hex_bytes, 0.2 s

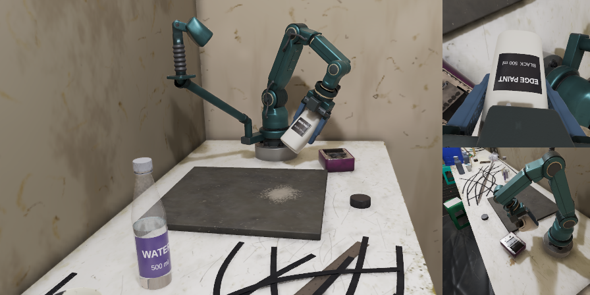R 236 319 1308, -38 86 35, -63 -51 59, 68. Camera 427, -2 26 97, 100 6 0

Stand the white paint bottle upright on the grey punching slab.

8D68307AF86482964B492
